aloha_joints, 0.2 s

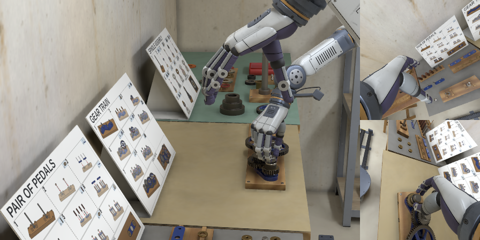R joints 63 88 -92 121 94 -33 -33, 390 -311 88, 0 0 -100, 56 83 0, 28, tips 15 25 124, 23 68 125, 7 68 125, -10 40 66, -22 39 59. L joints 100 75 -57 119 88 -100 42, 440 337 458, 0 0 -100, -100 0 0, 96, tips 15 12 123, 21 -106 124, 4 -106 125, -13 -107 122, -28 -104 102. Torso joints 751. Base. Camera 422 1222 727, 13 -93 -33, -99 -14 -2
[1.750, 1.307, -0.986, 2.081, 1.532, -1.743, 0.736, 1.00, 0.015, 0.012, 0.123, 0.021, -0.106, 0.124, 0.004, -0.106, 0.125, -0.013, -0.107, 0.122, -0.028, -0.104, 0.102, 1.102, 1.531, -1.599, 2.112, 1.649, -0.577, -0.580, 0.29, 0.015, 0.025, 0.124, 0.023, 0.068, 0.125, 0.007, 0.068, 0.125, -0.010, 0.040, 0.066, -0.022, 0.039, 0.059, 0.751, 0.000, 0.000, 0.000]

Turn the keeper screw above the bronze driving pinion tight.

[1.749, 1.307, -0.987, 2.080, 1.531, -1.742, 0.736, 1.00, 0.015, 0.012, 0.123, 0.021, -0.106, 0.124, 0.004, -0.106, 0.125, -0.013, -0.107, 0.122, -0.028, -0.104, 0.102, 1.128, 1.453, -1.574, 1.988, 1.950, -0.802, -1.123, 0.29, 0.014, 0.026, 0.124, 0.023, 0.068, 0.125, 0.007, 0.069, 0.125, -0.010, 0.040, 0.066, -0.021, 0.039, 0.059, 0.751, 0.000, 0.000, 0.000]
